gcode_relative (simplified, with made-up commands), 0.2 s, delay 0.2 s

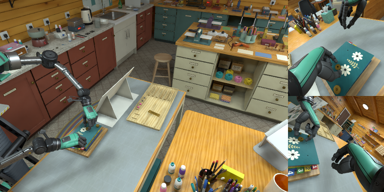R 551 11 132, 32 27 -91, 66 62 42, 3, tips 15 38 124, 23 56 126, 6 56 126, -10 40 66, -21 39 60. L 503 182 86, -19 -26 -95, -82 58 0, 15, tips 15 -26 124, 15 -68 125, 6 -43 74, -10 -41 66, -22 -39 59. Base. Camera 988 -568 977, -12 78 -61, 99 17 1

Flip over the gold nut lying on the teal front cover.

T2 G91 G1 X-0.2 Y0.5 Z-1.4 A0.0 B0.0 C0.0 S15.8
T2 M100 (ring) 0.0 1.2 1.0
